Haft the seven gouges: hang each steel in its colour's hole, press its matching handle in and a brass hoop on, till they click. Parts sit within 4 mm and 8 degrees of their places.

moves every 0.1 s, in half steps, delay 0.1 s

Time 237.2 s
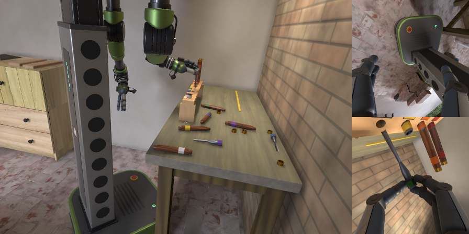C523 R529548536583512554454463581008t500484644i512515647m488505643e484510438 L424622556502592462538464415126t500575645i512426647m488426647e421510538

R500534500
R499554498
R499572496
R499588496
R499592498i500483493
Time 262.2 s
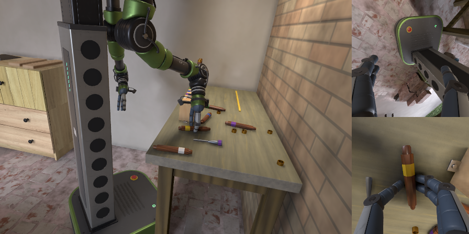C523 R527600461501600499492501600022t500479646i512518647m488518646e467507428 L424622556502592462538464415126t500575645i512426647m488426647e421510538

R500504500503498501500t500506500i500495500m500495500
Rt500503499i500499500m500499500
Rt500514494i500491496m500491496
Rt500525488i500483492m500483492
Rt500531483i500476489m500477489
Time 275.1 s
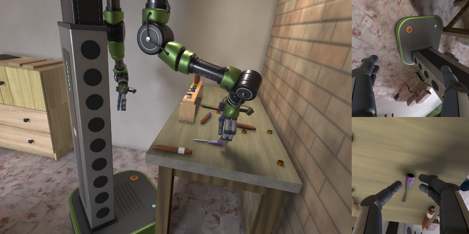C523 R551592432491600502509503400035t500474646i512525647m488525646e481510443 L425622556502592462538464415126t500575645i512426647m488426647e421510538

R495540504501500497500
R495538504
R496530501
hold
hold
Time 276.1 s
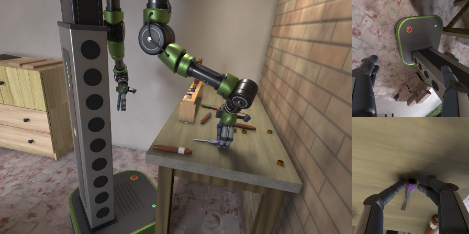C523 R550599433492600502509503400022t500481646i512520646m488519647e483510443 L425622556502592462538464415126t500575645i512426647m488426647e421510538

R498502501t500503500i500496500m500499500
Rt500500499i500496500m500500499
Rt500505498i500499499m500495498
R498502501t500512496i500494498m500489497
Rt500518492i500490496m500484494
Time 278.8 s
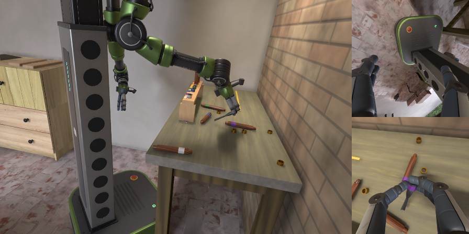C523 R572579475557582511510507401006t500489645i512504643m488518648e461507439 L425622556502592462538464415126t500575645i512426647m488426647e421510538

R477470566498506448500
R463468554494506449500
R449464544491508451500
R443454539489508451500
R443452533489508457500t500513494m500477490
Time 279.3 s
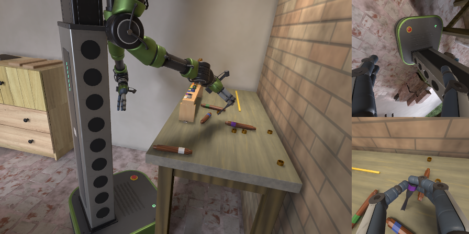C523 R569572489581558508508502400006t500489644i512505643m488518648e458505427 L424622556502592462538464415126t500575645i512426647m488426647e421510538

R446454528489506466500
R451456524489506472500
R445450526485508473500
R436440529482508470500
R426428536477510467500
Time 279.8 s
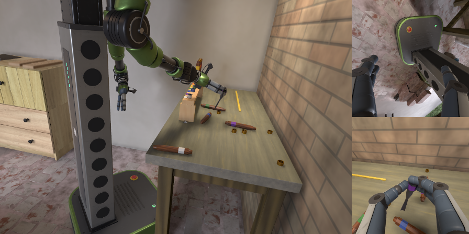C523 R558563495593536500502493400006t500488644i512504643m488518647e464503413 L424622556502592462538464415126t500575645i512426647m488426647e421510538

R415424542474512466500
R403430550472514471500
R390444556471516476500
R384460556469516483500
R382474550471514488500
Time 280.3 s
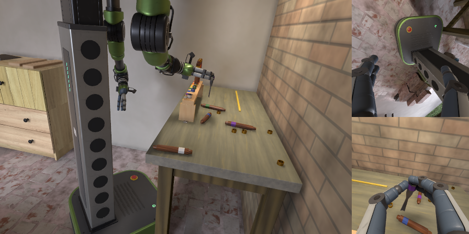C523 R542549504598515488492477403006t500489644i512504643m488518647e482505413 L425622555502592462538464415126t500575645i512426647m488426647e421510538

R398490537475512493500
R424502524482508497500
R454508513489506499500i500499500m500476489
hold
hold
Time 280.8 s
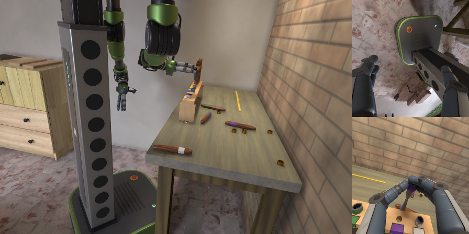C523 R523547511598507480484463409006t500488644i512504643m488518647e488508427 L424622556502592461538464415126t500575645i512426647m488426647e421510538

hold
hold
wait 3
R501498496
hold
hold
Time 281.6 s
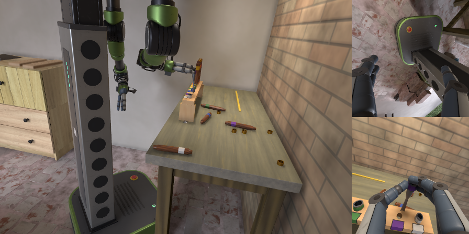C523 R522547511598507479483462409006t500488645i512504643m488518647e487509428 L424622556502592462538464415126t500575645i512426647m488426647e421510538

R499500498
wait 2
R499502503501500504500
R499506504502500508500
R499510504505500509500
R501512504505500509500
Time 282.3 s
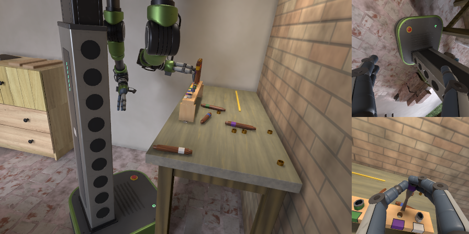C523 R522548511597509479484462409006t500488645i512504643m488518647e487509428 L424622556502592462538464415126t500575645i512426647m488426647e421510538

hold
R502506499
Rt500512495i500501500m500475488
hold
hold
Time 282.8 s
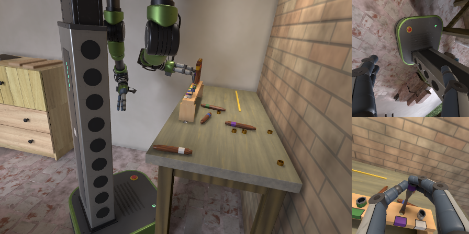C523 R523549512597513479485464408006t500488645i512505643m488517647e487509428 L424622556502592462538464415126t500575645i512426647m488426647e421510538

R497500497497500499500i500496498m500477489
R495502497496500495500
R496506499
R496510499
R497510499
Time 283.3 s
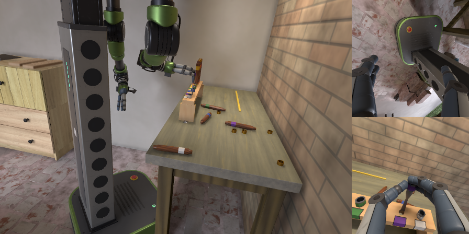C523 R522550512597511479484463409005t500488645i512503642m488517647e487509429 L424622556502592462538464415126t500575645i512426647m488426647e421510538

hold
hold
hold
hold
R499512498
R499530498
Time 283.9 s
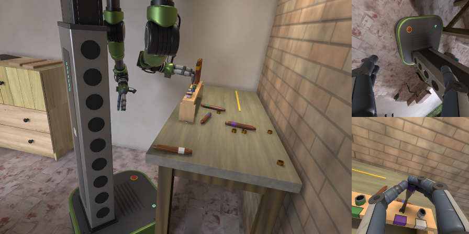C523 R522551512597510479484462409005t500488645i512503642m488517647e487509430 L424622556502592462538464415126t500575645i512426647m488426647e421510538

R499554498
R499574498
R499588498
R499590498
R499576498
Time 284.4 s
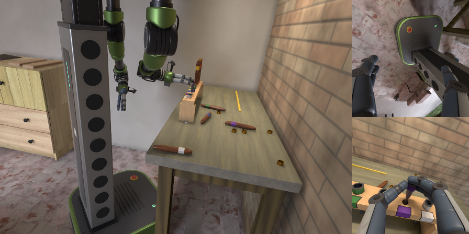C523 R522564512597510479484462409005t500487645i512503642m488517647e486509434 L424622556502592462538464415126t500575645i512426647m488426647e421510538

R499558498t500510496i500499499m500482492
Rt500503499i500499500m500494498
Rt500499500i500501500m500501500
R499502498t500498500i500503500m500502500
Rt500496500i500504500m500502500
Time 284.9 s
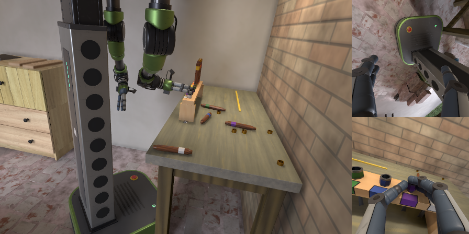C523 R522572512597510479484463409008t500487645i512504643m488519647e484510440 L424622556502592461538464415126t500575645i512426647m488426647e421510538

Rt500495500i500505501m500503500
Rt500488500i500513502m500508499
Rt500487500i500514503m500506499
Rt500487501i500512503m500502500
Rt500488501i500508502m500498500
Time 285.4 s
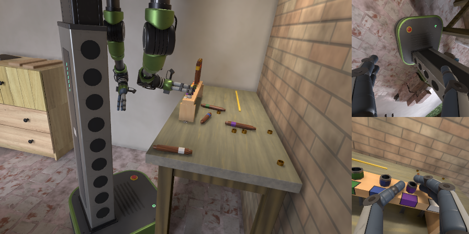C523 R522572512597510479484463408025t500479644i512517645m488526646e484510440 L424622556502592462538464415126t500575645i512426647m488426647e421510538

R500496500t500489502
R500484500
R511474501503498503500
R525464500515494508500
R541462497527488512500t500502500i500503500m500502500
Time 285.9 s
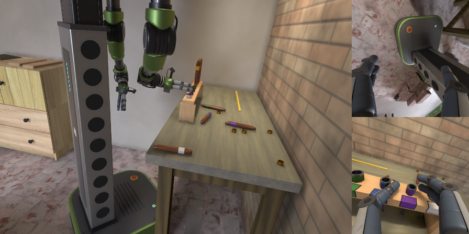C523 R523570512597512480485464408038t500468646i512523646m488524647e484510438 L424622556502592461538464415126t500575645i512426647m488426647e421510538

R549464497535486516500t500504500
R554468493540484519500t500504500
R560472491540484521500
R566486483539484523500
R574502474536486526500
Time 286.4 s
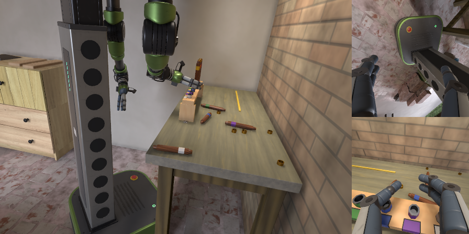C523 R533564512596527494497486401036t500472646i512525646m488526647e485508423 L424622556502592462538464415126t500575645i512426647m488426647e421510538

R578520462533490530500
R578534454530492535500
R572544450524492536500
R565550446519492540500
R556550444515492541500
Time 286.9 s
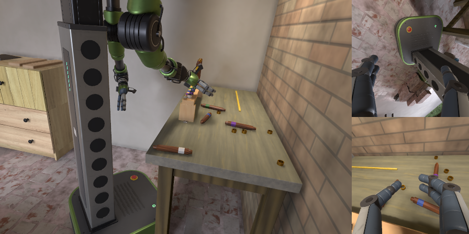C523 R548569505588548507504507400036t500473646i512525646m488526647e473504413 L424622556502592462538464415126t500575645i512426647m488426647e421510538

R547550445510494543500
R542548447505496542500
R539548444498496545500
R537546440496498547500
R539540437494498548500
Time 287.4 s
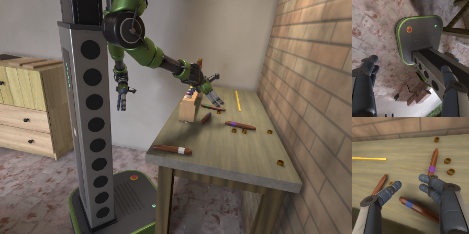C523 R558580495570570513505514401036t500473646i512525646m488526647e459504422 L424622556502592462538464415126t500575645i512426647m488426647e421510538

R538534435493498551500
R538528435491496549500
R536522434491496549500
R536518434489496550500
R536512434489496550500
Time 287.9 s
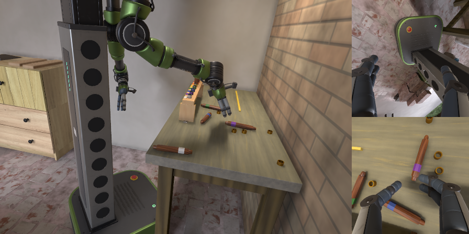C523 R565586483543590511504510401036t500473646i512525646m488526647e463507436 L424622556502592462538464415126t500575645i512426647m488426647e421510538

R534508435488496548500
R532506435488496548500
R529506434487496546500
R526508437488496542500
R520516450489496533500
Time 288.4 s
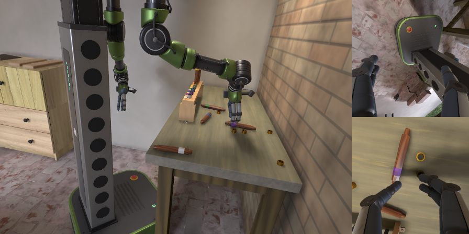C523 R571589470512599504504503400036t500473646i512525646m488526647e481510442 L425622556502592462538464415126t500575645i512426647m488426647e421510538

R511520467494498521500
R503516482
hold
hold
hold
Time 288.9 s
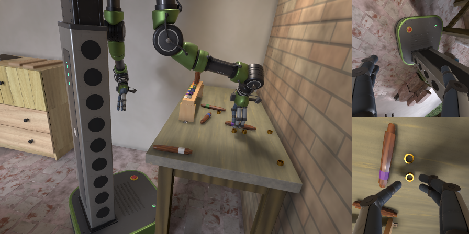C523 R572592464500600500505501400036t500473646i512525646m488526647e491509443 L425622556502592462538464415126t500575645i512426647m488426647e421510538

hold
R501510502
R501520504498500501500
R499532504
R499540504
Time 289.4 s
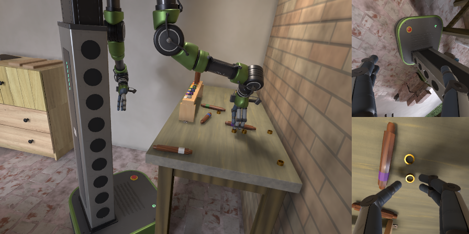C523 R573593464500600500505500400036t500473646i512525646m488526647e492509443 L425622556502592462538464415126t500575645i512426647m488426647e421510538

R497538503499500498500
R499530503
R498518501
hold
hold
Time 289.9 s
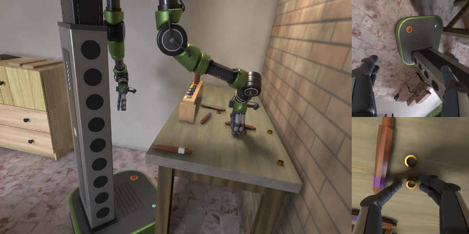C523 R573600465500600500505500400035t500473646i512525646m488526647e495509443 L425622556502592462538464415126t500575645i512426647m488426647e421510538

Rt500504500i500497500m500496500
Rt500512500i500489500m500488500
Rm500488500
Rm500492500
Rt500512495i500491497m500491496
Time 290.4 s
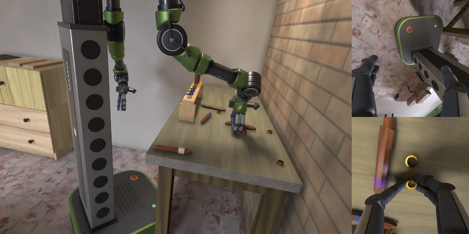C523 R573600465500600500505500400017t500482646i512517646m488516647e495509443 L424622556502592462538464415126t500575645i512426647m488426647e421510538

Rt500522489i500484493m500483492
Rt500526486i500481491m500479490
Ri500481492m500478491
Rt500525486i500480491m500477490
hold
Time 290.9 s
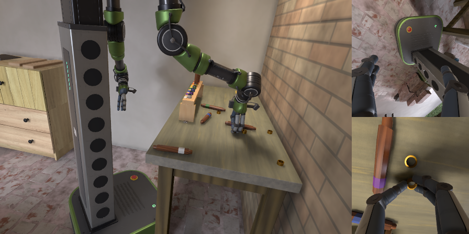C523 R573600465500600499505499400010t500486643i512512645m488514645e495509443 L425622556502592462538464415126t500575645i512426647m488426647e421510538

hold
R497486499
R498470501
R497444516500498500500t500525487m500476489
R494422533500494500500
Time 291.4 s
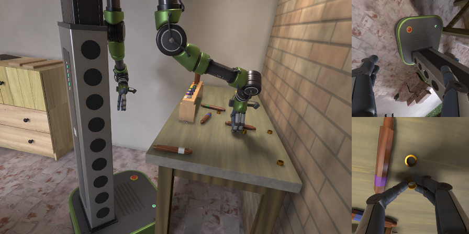C523 R573598465500600499505499400009t500487643i512512645m488515646e494509443 L425622556502592462538464415126t500575645i512426647m488426647e421510538

R484414562499492503500
R477416587499488503500
R472418603499486503500
R470422610499486503500
R468422611499488503500t500524488m500475488
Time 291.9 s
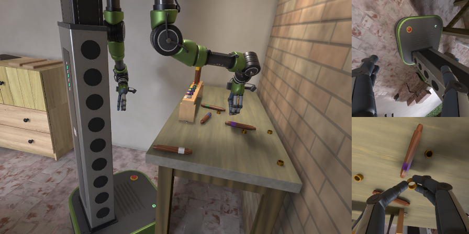C523 R570582480499600498512498401009t500487643i512512645m488515646e490510444 L425622556502592462538464415126t500575645i512426647m488426647e421510538

R471422612498488501500
R468420611498488501500
R468420611500488500500
R466420610500490500500
R463418608500490500500
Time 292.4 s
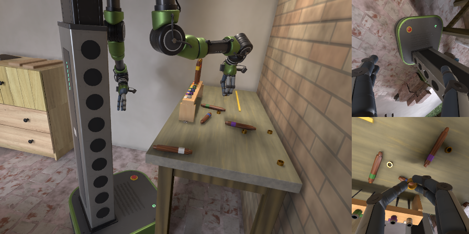C523 R564566502499600496520496402009t500487643i512512645m488515646e491509446 L425622556502592462538464415126t500575645i512426647m488426647e421510538

R458418606500492500500
R456418604500492500500
R455416603500494500500
R454414601500494500500t500523488
R454410599502494499500
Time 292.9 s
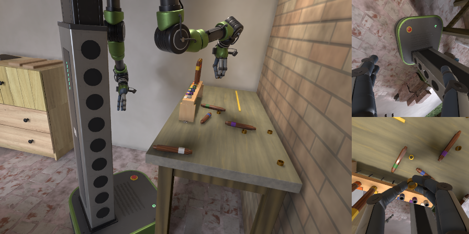C523 R555550523500600495525495403009t500487643i512512645m488515646e495508452 L425622556502592462538464415126t500575645i512426647m488426647e421510538

R453410595502494499500
R444416594
R433428593499496498500
R420452586497496499500
R416478577497496499500
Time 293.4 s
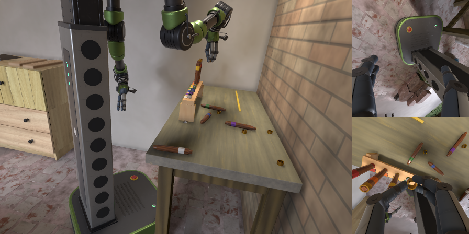C523 R545534543501600495529495404009t500487643i512512645m488515646e499506462 L425622556502592461538464415126t500575645i512426647m488426647e421510538

R428502557498496501500
R449516537
R472516517500498500500
hold
hold
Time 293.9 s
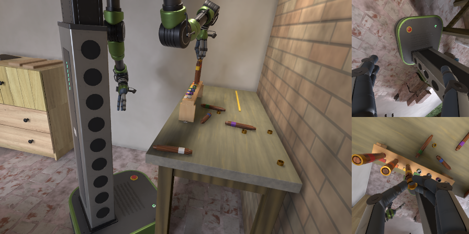C523 R533534552502600494531493405009t500487643i512512645m488515646e498505468 L424622556502592461538464415126t500575645i512426647m488426647e421510538

hold
hold
R498504501
R499510503t500522489m500475487
R499516503
R501518502t500517492i500486494m500480491
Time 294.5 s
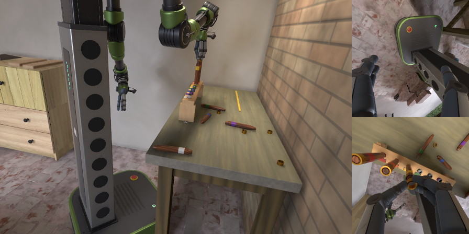C523 R533536553502600494531494405009t500487643i512512645m488514646e497505468 L424622556502592461538464415126t500575645i512426647m488426647e421510538

R500520500t500506498i500495498m500493498
R499520498t500499500i500501500m500501500
R499516498t500499500i500502500m500502500
Rt500498500i500503500m500503500
Rt500497500i500504500m500504500
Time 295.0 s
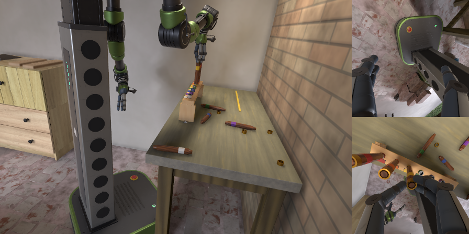C523 R533540553502600494531494405014t500484644i512514645m488517646e497505467 L424622556502592461538464415126t500575645i512426647m488426647e421510538

Rt500490501i500510501m500509500
Ri500510501
Ri500507501m500505500
R499498496t500497501
R499494496
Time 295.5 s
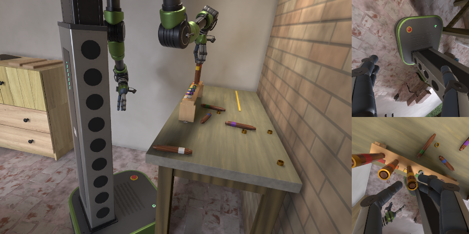C523 R533540553502600494531494405033t500475645i512524646m488525646e497505467 L425622556502592461538464415126t500575645i512426647m488426647e421510538

R499480496
R499466496
R499468496
hold
hold
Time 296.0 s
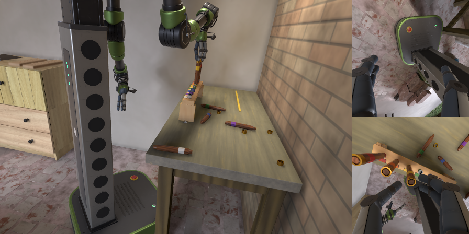C523 R533536553502600494531494405034t500474646i512525646m488525646e497505468 L424622556502592461538464415126t500575645i512426647m488426647e421510538

Rt500504500i500496500m500497500
Rt500512500i500489500m500489500
R499498498t500512500i500489500m500489500
Rt500511500i500489500m500488500
Ri500495500m500495500
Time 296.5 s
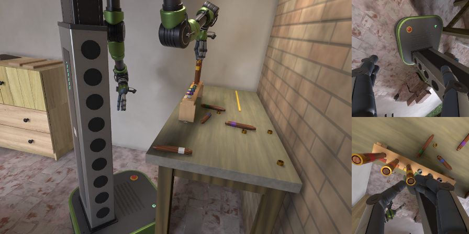C523 R533535553502600494531494405015t500484646i512515647m488516646e498505468 L424622556502592461538464415126t500575645i512426647m488426647e421510538

Ri500496500m500495500
Rt500505498i500497499m500497499
Rt500501500i500499500m500498500
Rt500499500
R499508496
R499518496
R499528496
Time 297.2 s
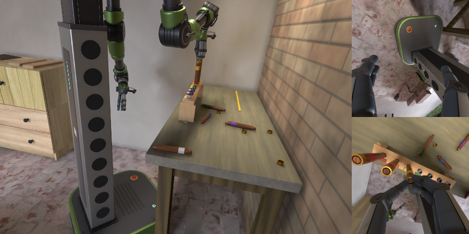C523 R533535553502600494531494405005t500489645i512511646m488510646e498505468 L424622556502592461538464415126t500575645i512426647m488426647e421510538

R499530498
R499528496
R499528496t500502499i500498499
Rt500505498i500496498m500498500
Rt500509496i500493497m500494499
